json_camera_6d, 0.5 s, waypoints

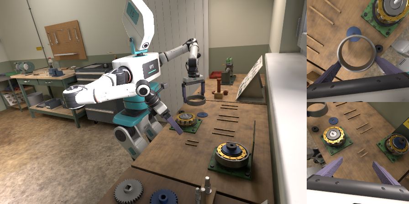R 102 117 894, 57 69 45, 33 32 -89, 119. L 287 -20 1276, 12 92 38, -95 21 -22, 128. Base. Camera 1363, -12 -92 -36
{"right": {"position": [0.102, 0.117, 0.894], "rotation": [0.755, -0.654, 0.046, 0.327, 0.315, -0.891], "gripper": 0.119}, "left": {"position": [0.287, -0.020, 1.276], "rotation": [0.283, 0.331, -0.900, -0.952, 0.211, -0.222], "gripper": 0.128}, "base": [0.000, 0.000, 0.000]}

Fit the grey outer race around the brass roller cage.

{"right": {"position": [0.102, 0.117, 0.895], "rotation": [0.754, -0.655, 0.045, 0.327, 0.315, -0.891], "gripper": 0.119}, "left": {"position": [0.190, 0.029, 1.110], "rotation": [0.280, 0.320, -0.905, -0.953, 0.208, -0.222], "gripper": 0.118}, "base": [0.000, 0.000, 0.000]}
